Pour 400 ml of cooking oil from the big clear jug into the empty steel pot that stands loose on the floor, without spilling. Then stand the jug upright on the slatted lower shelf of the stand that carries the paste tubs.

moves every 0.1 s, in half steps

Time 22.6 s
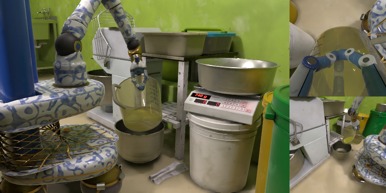C515 R496570552517581444416542534000t500497646i507503646m491508647e445452566

hold
hold
hold
hold
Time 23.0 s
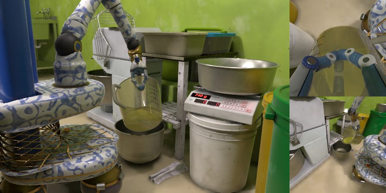C515 R496570552517581444416542534000t500497646i507503646m491508647e445452566

hold
hold
hold
hold
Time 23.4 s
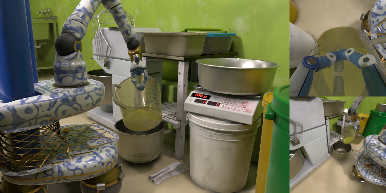C515 R496570552517581444416541534000t500497646i507503646m491508647e445452566

hold
hold
hold
hold
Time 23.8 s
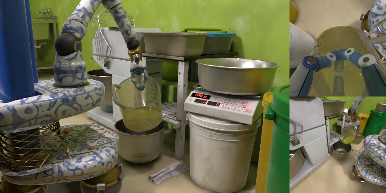C515 R496570552517581444416542534000t500497646i507503646m491508647e445452566

hold
hold
R499494501499500499500
R499494501496500499500
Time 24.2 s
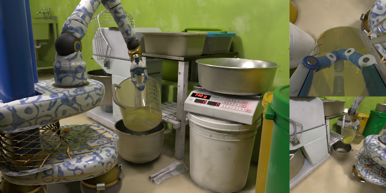C515 R496570552517580443416542534000t500497646i507503646m491508647e445452567

R500494503493500499500
R500494503493500499500
R499496501496500499500
R499496501496500499500
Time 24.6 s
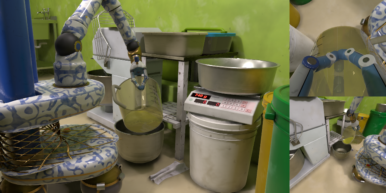C515 R496570552518577438416545531000t500497646i507503646m491508647e445455570

R500494500496500499500
R499494501497500500500
R499494501497500500500
R500496503497500500500
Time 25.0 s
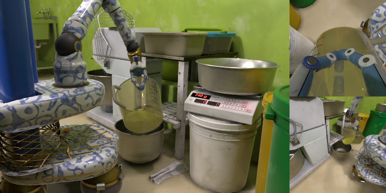C515 R496570552519574435417547529000t500497646i507503646m491508647e445456572

R500496500499500499500
R500496500499500499500
R499494501496500499500
R499494501496500499500
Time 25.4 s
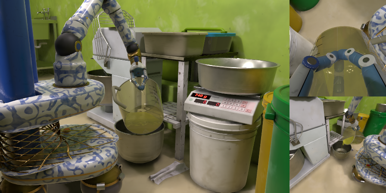C515 R496570552519571432417549528000t500497646i507503646m491508647e444458573

R499494501496500499500
hold
R500496503500500500500
hold
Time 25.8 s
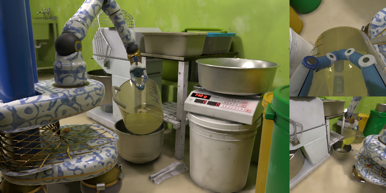C515 R496570552520569430417550526000t500497646i507503646m491508647e444459575

hold
hold
hold
R499494501500500500500
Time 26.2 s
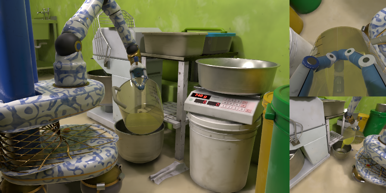C515 R496570552520569430417550526000t500497646i507503646m491508647e444459575

hold
R499496501499500499500
R500496500496500499500
R500496500494500500500
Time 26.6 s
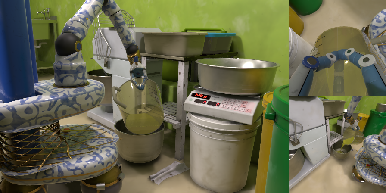C515 R496570552520567429418551525000t500497646i507503646m491508647e444460576

R499496501496500499500
R499496501496500499500
R500496503494500497500
R500496503493500499500
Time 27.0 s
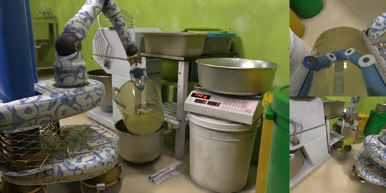C515 R496570552521564426418553523000t500497646i507503646m491508647e444462578

R499496501493500499500
R500496500494500500500
R500496500493500499500
R499498501494500497500
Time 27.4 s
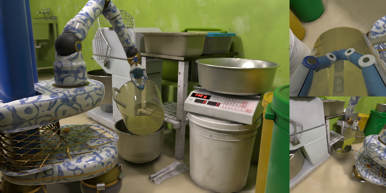C515 R496570552521559422419555520000t500497646i507503646m492508647e444464580

R499498501496500499500
hold
hold
hold
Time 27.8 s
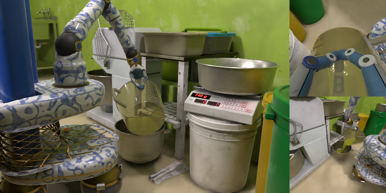C515 R496570552521558421419556519000t500497646i507503646m492508647e444465581

hold
hold
R500496500503500500500
R500496500509500503500m525481478
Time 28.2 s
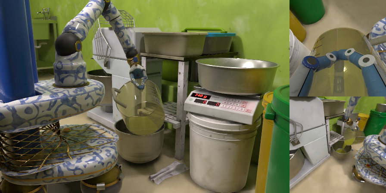C515 R496570552522558422419555519000t500497646i507503646m492508647e444465581

R500494500516500504500
R500494500521500504500
R500492500526500505500
R499494499530500506500
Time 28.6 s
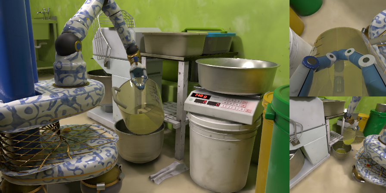C515 R496570552520569430418550526000t500497646i507503646m492508647e444459575

R500494497531500508500
R500492497531500508500
R501490496533500506500
R501490493533500506500
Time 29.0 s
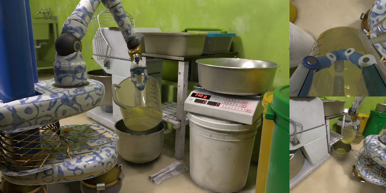C515 R496570552517583447415540536000t500497646i507503646m492508647e445450563

R501490493534502507500
R501488493533502509500
R503488494534502507500
R504492498533504506500
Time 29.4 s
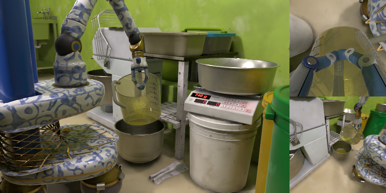C515 R496569551512594467414526544000t500497646i507503646m492508647e446444551

R504496501533504506500
R506502505534504507500
R507508510533506506500
R510514515531506505500
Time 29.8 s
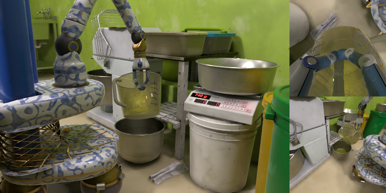C515 R498570552508599488415513551000t500497646i507502646m492508647e450442542

R512518519531508505500
R513520521531508505500
R513520524527508503500
R513518524524508504500
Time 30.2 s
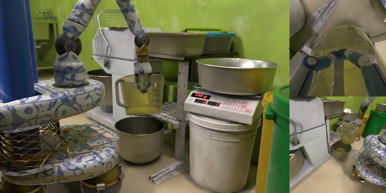C515 R500575557505600505418502557000t500496646i507502646m492508647e457444537

R511514521520506502500
R509510517517504502500
hold
hold
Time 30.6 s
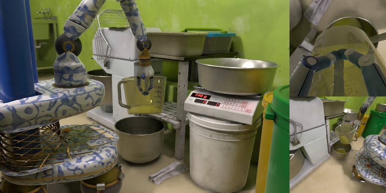C515 R502578560505599513420496560000t500496646i508502646m492507647e462446534

hold
hold
R499496501507500501500
hold
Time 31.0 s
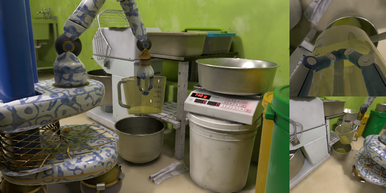C515 R502578560505599514420495559000t500496646i508502646m492507646e462446533

hold
hold
hold
R489494506
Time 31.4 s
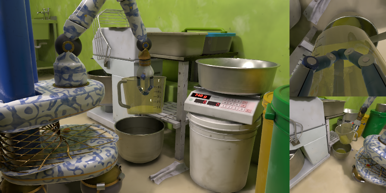C515 R502578561504599514420495559000t500496646i508502646m492507646e462446533

R472494512504496501500
R454492523504492501500
R439490533504488501500
R425490545503486500500
